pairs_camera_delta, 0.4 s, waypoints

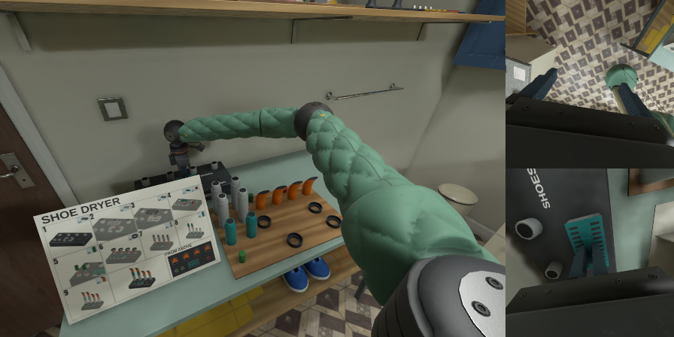R -289 37 931, 0 84 55, 44 49 -75, 11. L -833 160 -27, 0 84 54, 81 -31 49, 110. Base. Head -35 33. Camera 665, 1 -84 -54

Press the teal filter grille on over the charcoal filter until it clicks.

R: position x=-2 y=+8 z=+6 rotation rx=-0.4 ry=-0.2 rz=+0.3 grip=-11 | base forward=+0 left=+0 turn_left=+0.0 | head pan=+0.1 tilt=+0.0
